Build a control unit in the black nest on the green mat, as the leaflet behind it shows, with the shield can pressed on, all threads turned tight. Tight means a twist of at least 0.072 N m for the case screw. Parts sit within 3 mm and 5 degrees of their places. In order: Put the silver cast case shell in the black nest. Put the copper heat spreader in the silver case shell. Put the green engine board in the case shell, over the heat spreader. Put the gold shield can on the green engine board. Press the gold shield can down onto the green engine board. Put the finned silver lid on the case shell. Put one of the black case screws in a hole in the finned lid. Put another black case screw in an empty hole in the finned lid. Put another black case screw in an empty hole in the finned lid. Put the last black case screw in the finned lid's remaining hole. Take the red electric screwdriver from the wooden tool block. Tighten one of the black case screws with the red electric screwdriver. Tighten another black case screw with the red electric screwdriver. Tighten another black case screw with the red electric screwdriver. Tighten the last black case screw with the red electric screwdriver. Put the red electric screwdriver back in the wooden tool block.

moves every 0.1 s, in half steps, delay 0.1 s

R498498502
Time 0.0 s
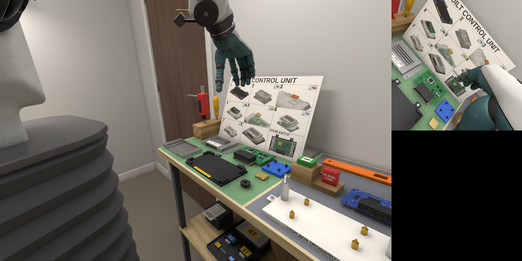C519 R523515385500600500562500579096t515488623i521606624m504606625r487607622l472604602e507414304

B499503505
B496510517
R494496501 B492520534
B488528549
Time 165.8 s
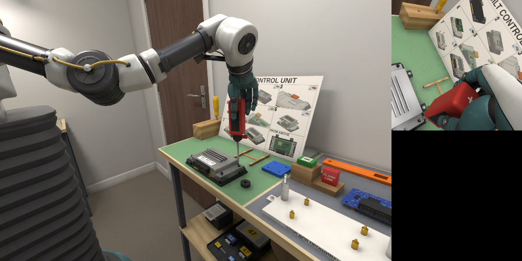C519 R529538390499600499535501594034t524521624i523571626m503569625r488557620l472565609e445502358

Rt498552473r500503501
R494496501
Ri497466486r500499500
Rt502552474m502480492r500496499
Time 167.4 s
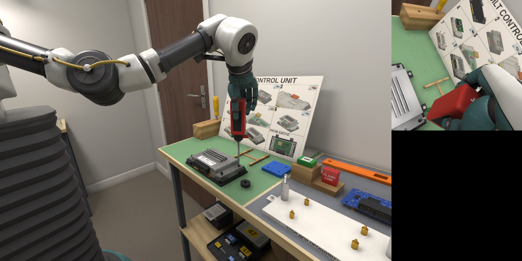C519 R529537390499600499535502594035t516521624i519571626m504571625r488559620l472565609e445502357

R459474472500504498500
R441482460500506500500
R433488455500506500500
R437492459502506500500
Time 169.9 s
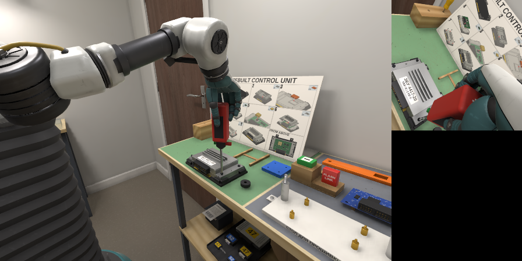C519 R513537379500600500540500591035t513521624i520570625m504572625r488560621l472565609e434501324

Rt505552475r501492497
hold
hold
hold
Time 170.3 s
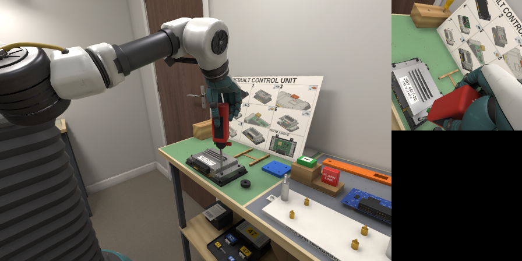C519 R513538379500600500540501591035t513521624i519570625m503571625r487559620l472565609e434501324

hold
hold
R496514503
hold
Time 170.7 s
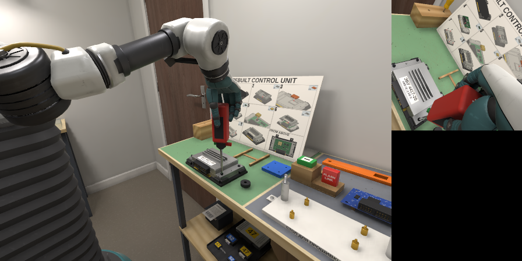C519 R513538379500600500540501591035t513521624i519570625m503571625r487559620l472565609e434501324

R496514501
R498514502
hold
R498514502
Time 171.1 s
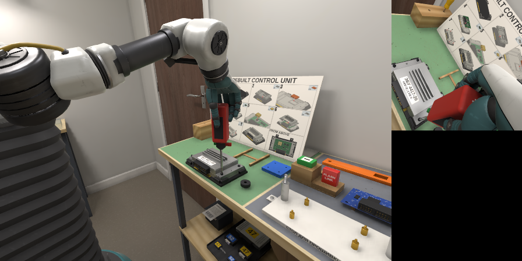C519 R513538379500600500540501591035t513521624i519570625m503571625r487559620l472565609e434501324

hold
hold
R498514502
hold
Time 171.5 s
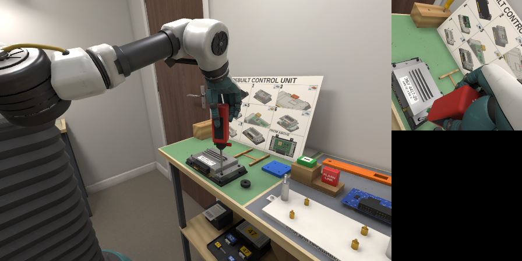C519 R513538379500600500540501591035t513521624i519570625m503571625r487559620l472565609e434501324

R496516501
hold
hold
hold
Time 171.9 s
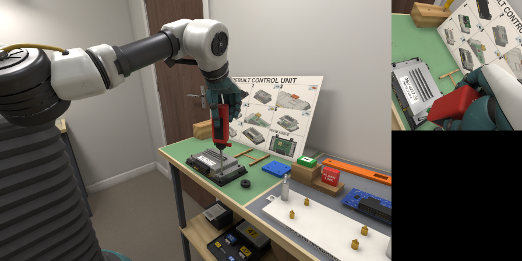C519 R513538379500600500540501591035t513521624i519570625m503571625r487559620l472565609e434501324

Rt506552474i500468487r501493497
hold
Rt512554474i496471488r501494497
Rt519554474i490478491m498477492
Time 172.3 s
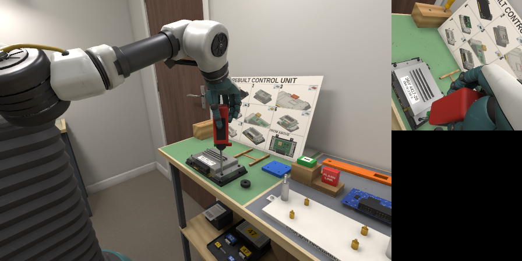C519 R513539379499600500540500592032t502520623i531561624m507573625r487558619l472565609e434501324

Rt524555474r501493497
Rt526555474
Rt527555473i495476490
R502510500496498499500
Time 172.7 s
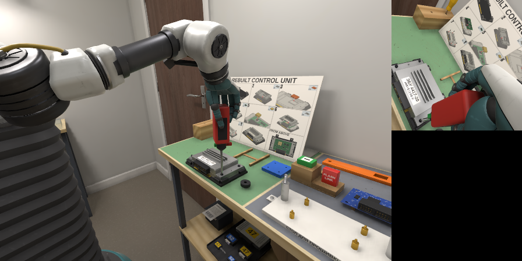C519 R513539379499600501538500592034t500520622i524564625m506573625r487559619l472565609e434501324

R502508500496484499500
R502506498496472501500
R502502500498468502500t526556472r502494497
R500500502498466502500i501472489r502497499
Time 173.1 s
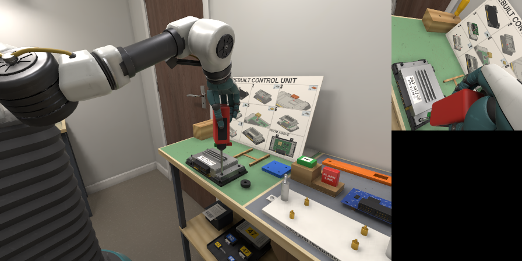C519 R513539379499600500526500596035t505519623i519567625m505572625r487557619l472565609e436503328

R500498502498464500500m500479493r501501500
R498496502498464500500i502471488r500503501
R496498503498464500500
R496498503498462500500t512554472i497467486r500504502
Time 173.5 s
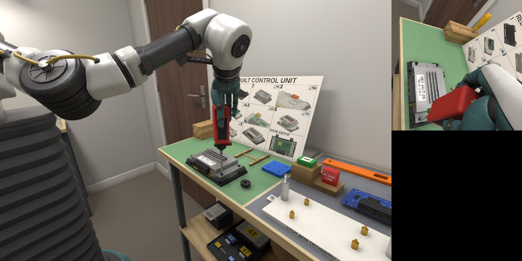C519 R514538378499600499500501600035t517520624i523570626m503572625r488556619l472565609e440503339

R496498501500462500500i489467485r500501501
R494496501500468500500
R494496501500482502500t500553473m503483493r500501500
R494494499t497552473
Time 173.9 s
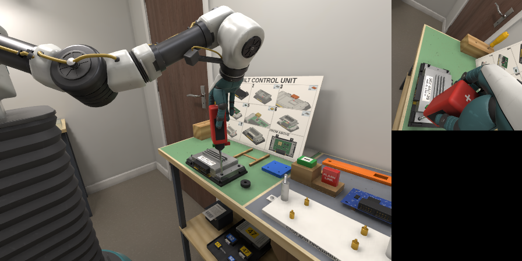C519 R514539379499600499473501596033t529522624i522571626m502568625r487559620l472565609e446500351

R496492499500500500500t495551473
Rt495551474i499465485r500498499
R494490499
R494488501t494551474r501497499
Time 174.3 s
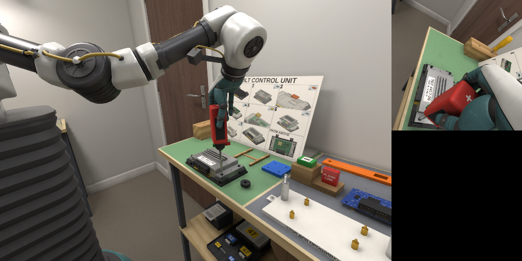C519 R514539379499600499472501596033t528522624i520571626m503568625r487559620l472565609e446500351

hold
Rt494551474i501465486r500500501
hold
Rt495551474m502482493r500503501
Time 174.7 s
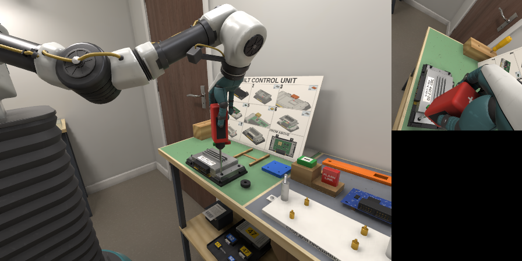C519 R514538379499600499472501596033t524522624i519572626m502569625r488557620l472565609e446500351

R494494499t495551474r500504501
R492482501500504498500
R485466504501512496500m503480492r500498499
R478454515501522496500t499550475m503479491r501494498
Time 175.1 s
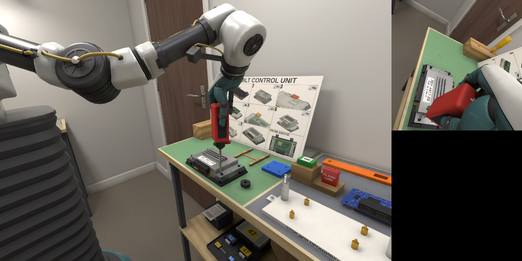C519 R513536379500600499474501597035t517522624i518572626m502572626r487561621l472565609e444500348

R468452528500528498500
R462464545500534498500
R456480559500538500500t501551474i502466486r501497499
R453492566502538500500
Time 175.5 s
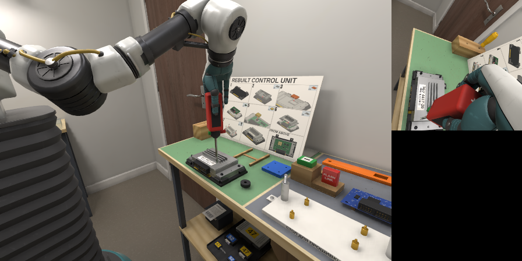C519 R509530384501600498491502600035t515521624i518571626m503571626r488560621l472565609e441502338

R450494570502540500500
R451494568502540500500t508551475i497469487
R453494566500540500500t512552475r500496498
R453496566500538500500
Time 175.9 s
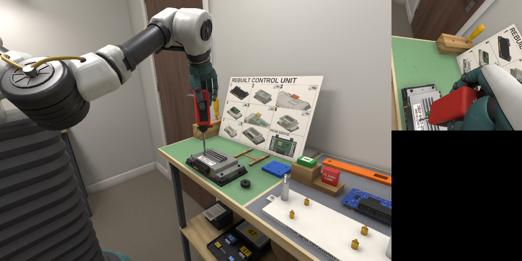C519 R500529397501600499518501598035t507521623i521569626m505573626r488560621l472565609e435506332

R455498567500538500500t511552475r501498499
R460508559500536500500
R467518550500534500500
R475526533500528500500i503468487m501479492r500501501
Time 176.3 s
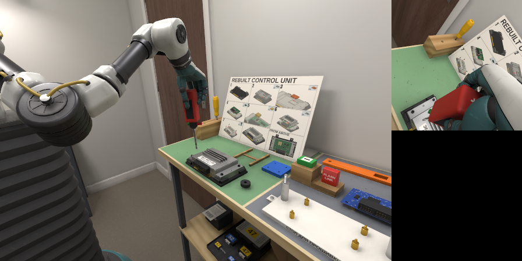C519 R491531411500600498545501589035t513521624i517570625m504572625r488557619l472565609e430521343

R484526518500520500500
R491516505r500503501
Rr500505501
hold
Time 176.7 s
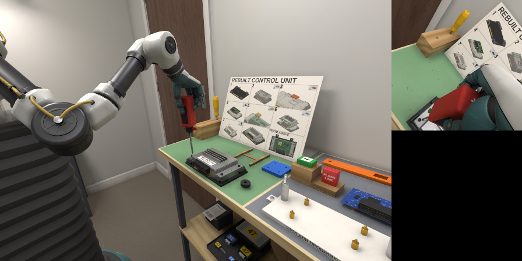C519 R489536415500600499555501583035t513521624i516570625m503572625r487557620l472565609e426526347

R498494502i503467487r500503501
Rr501501500
R496494503i500468487r501499500
R490496503
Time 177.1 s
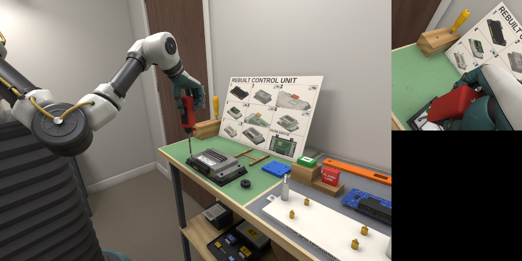C519 R489536415500600498555501583035t512520624i526569626m505573626r488559620l472565609e426527347

R487496504t509553474i494470488r500498500
Rt510553474m499477491r500502501
Rt511553474r500504501
hold
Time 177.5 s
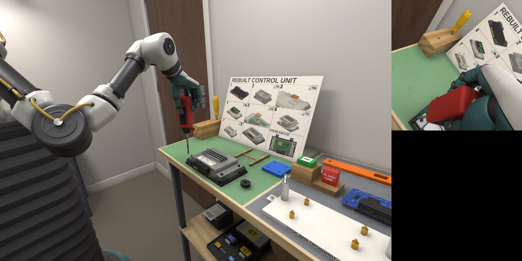C519 R487536415500600498555501583035t512520624i528568626m505573626r488559620l472565609e425527347

Ri492470487r500499500
Rt510554473r500495498
hold
Rr500501500
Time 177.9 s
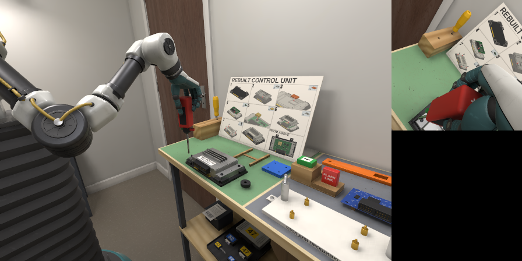C519 R487536415500600498555501583035t516520624i523570626m503571625r488558620l472565609e426527347

R498494502
hold
Ri497468486m502480492r500499500
hold
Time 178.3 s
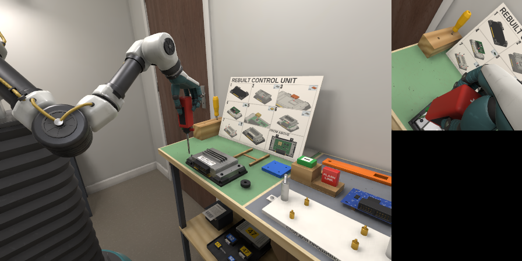C519 R488536415500600498555501583035t517520625i523570626m503571625r488559620l472565609e426527348

hold
R502496498r500502501
R507494495
R509494491
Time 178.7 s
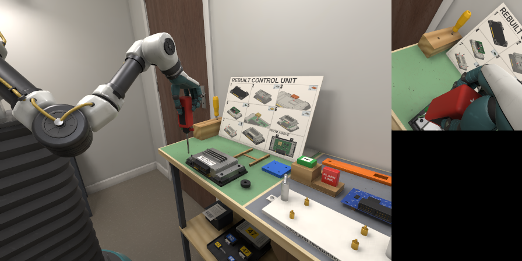C519 R488536415500600498555501583035t517520625i524570626m505571625r488559620l472565609e426527347

R509494491
hold
hold
hold
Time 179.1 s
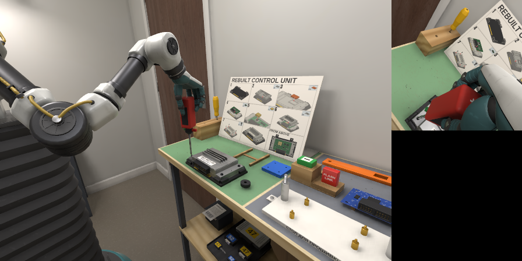C519 R490536413500600498555501583035t517520625i524570626m505571625r488560621l472565609e427526346

R500496502
R502498500
R502502500
R498504500
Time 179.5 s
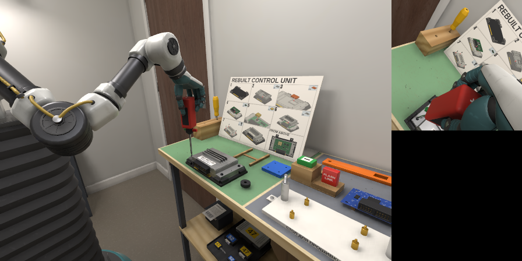C519 R490536414500600498555501583035t517520625i524570626m505571625r488560621l472565609e427526346

R496506499
R496508499
R498514500
R498518502
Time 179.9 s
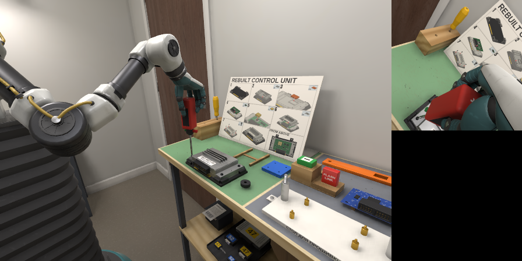C519 R491537413500600499555501583035t517520624i524569626m505571625r488560621l472565609e426526346

hold
hold
hold
hold
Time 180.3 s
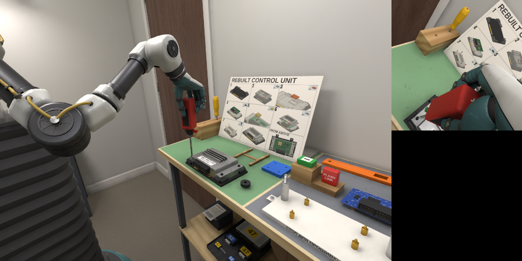C519 R490538413501600499555501583035t517520624i524569625m505571625r488560621l472565609e426526346

hold
Ri496467486
hold
hold
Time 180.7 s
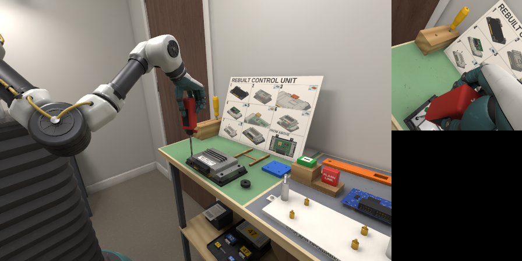C519 R491538413501600499555501583035t517520624i520570625m504571625r488560621l472565609e426526346

Ri501468487
R498516502
Rt504553474r500502500
hold
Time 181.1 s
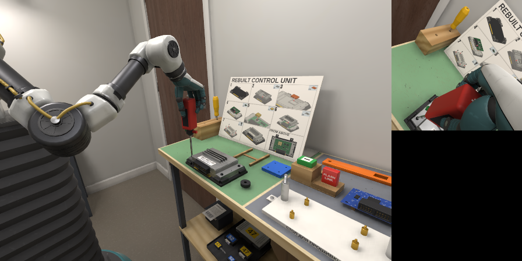C519 R491538413500600499555501583035t519521624i518571625m503570625r488559621l472565609e426526346

Rt502552474
Rr500499500
R498514500
Rt501552474
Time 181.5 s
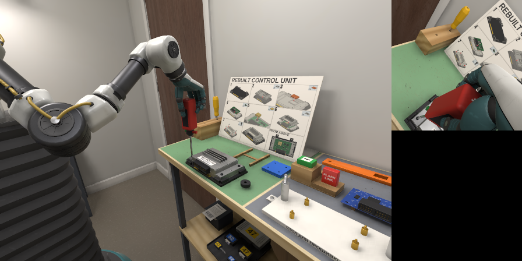C519 R491538413500600499555501583035t519521624i518571625m503570625r488559620l472565609e426526346

R498516502r500503501
hold
hold
Rt502552474r501500500
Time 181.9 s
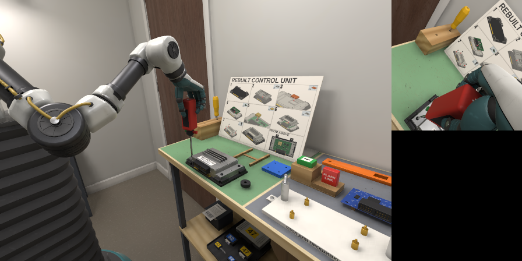C519 R490538413501600499555501583035t517521624i518571625m503571625r487560621l472565609e426527346

hold
hold
R498516500t503552475r500498499
hold
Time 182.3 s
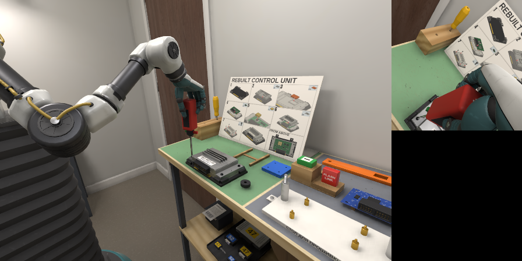C519 R491539413501600499555501583035t515521624i518571625m503571625r488561621l472565609e426527346

hold
hold
hold
hold
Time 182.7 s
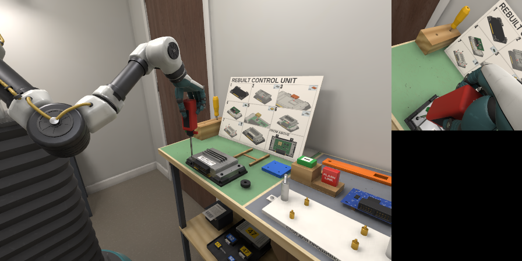C519 R491539413501600499555501584035t512520624i518570625m503572625r487561621l472565609e426527346

Rt513554474i502471489r501492497
Rt523555474i501476491
R500512498
R498512500496504501500t523555474i495476490m498477492r501497499
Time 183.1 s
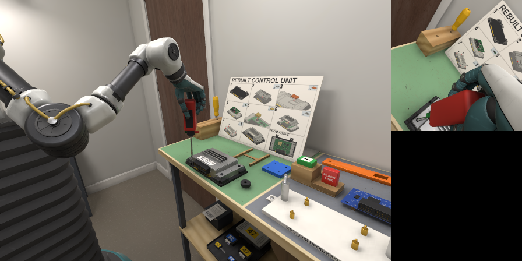C519 R490539414501600500554499584034t502520623i525564624m507573625r487560620l472565609e426526345

Rt525555473r501498499
hold
R498512498496502501500t525555472r501496499
R498510498498490502500
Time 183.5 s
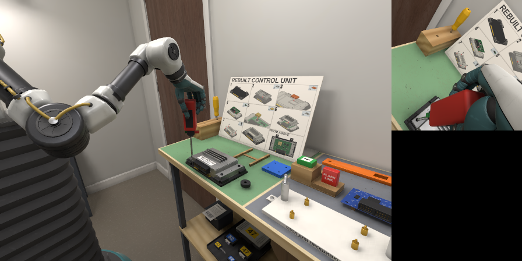C519 R490539414501600500554500584034t502520623i523565625m506573625r487560620l472565609e426526345

R500508500498478502500
R500504500498468502500t524556472i497474489m498477491r500499500
R498502502498466502500i497472488r500502500
R498500502498462502500t520555471i495470487r499504501
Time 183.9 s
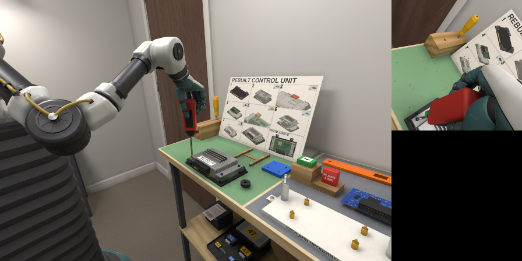C519 R491539414501600500541500591035t509520624i525567625m506573625r488559620l472565609e428524344

R498498502498462502500i496470487r500502500
R500498502500464500500i503472489m501480492r501499500
R497498504500464500500t513555472i500470488r501497499
R496498503500464500500i497468486r500496499
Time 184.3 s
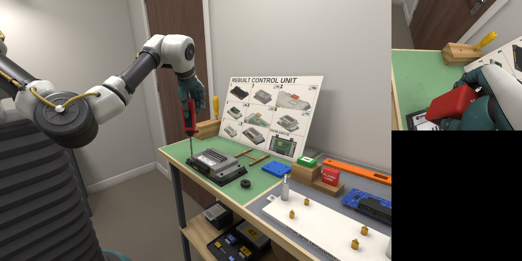C519 R491539414500600499511501599035t521520624i522570626m503570625r488560620l472565609e432521347

R496498503500464500500t505553473i498466486r500501500
R496498501500476500500r500504501
R498496502t500552474i501467487
Rt498551474r500499500
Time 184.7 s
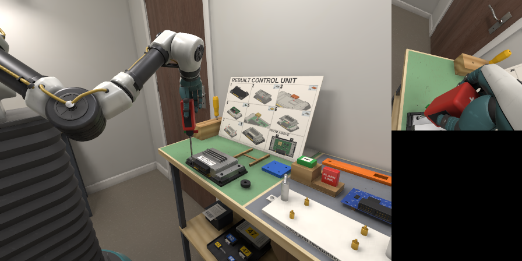C519 R491539414501600499490501600033t526522624i518571625m502568625r488559620l472565609e434519351

R498494500i500466486r500496499
R496492499i495465486
R496490499t498553474m501482493r500503501
Rt497552474i500466486r499506502
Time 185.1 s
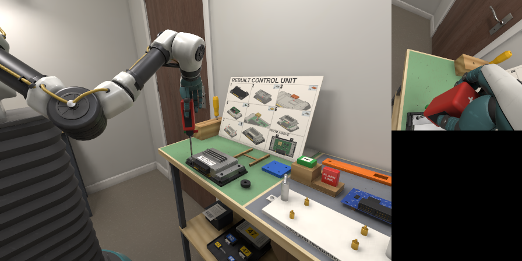C519 R491539414500600499491501600033t525521624i520571626m503569625r488557620l472565609e434519351

hold
Rt495551474r500499499
Ri503466487r501495498
Rt495551475r501493498
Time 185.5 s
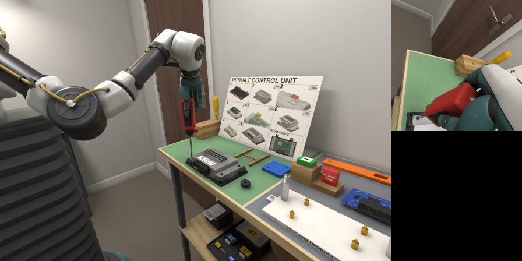C519 R491538414500600499491501600033t523522624i517572626m502569625r487561621l472565609e434519351

R498490502500502500500
R495484505500506498500t498551474i499465486m502479491r500503501
R499478510499514496500r500507502
R508478515499524496500
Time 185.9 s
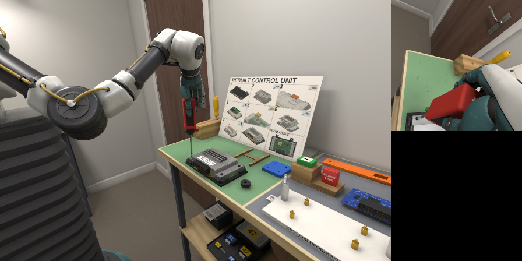C519 R491537415501600499494501600035t514522624i522571626m504573626r488558620l472565609e434519351

R521482521499530496500t506551475i497467486r500498499
R531488526498534498500t509551475r500493497
R537490529498538500500
R539492529500538500500t511551475r501497499
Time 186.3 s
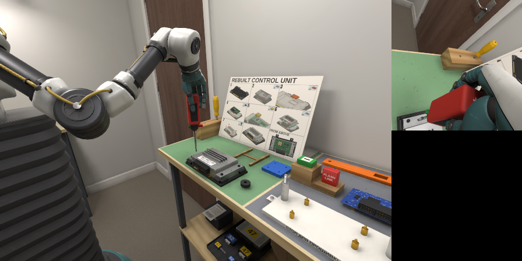C519 R495535418503600498511502599035t510522624i524570626m505574626r488559620l472565609e434521357

R537492527500538498500i495467486r500502501
R533496523500534498500
R526500520498530498500
R517502512498522498500t510552474m500476490
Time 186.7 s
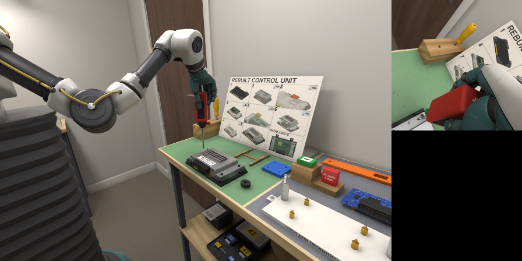C519 R504535424502600497539502592035t512521624i524570626m505574626r488558620l472565609e434522369

R507502509500514498500
hold
R498496500
Rt510552474
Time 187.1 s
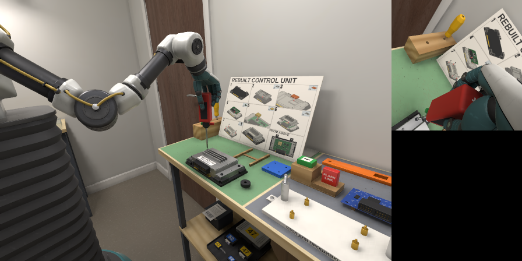C519 R506536425502600497547502588035t514521624i524570626m505573626r488558620l472565609e433522371

hold
hold
R496498501
R498502502
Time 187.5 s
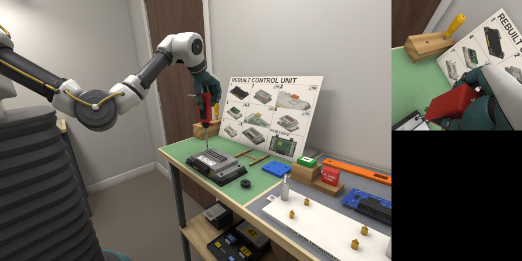C519 R506536425502600497546502589035t518521625i524570626m504571625r488559620l472565609e433522371

R498504502
R498504500
R496508499
R496514499
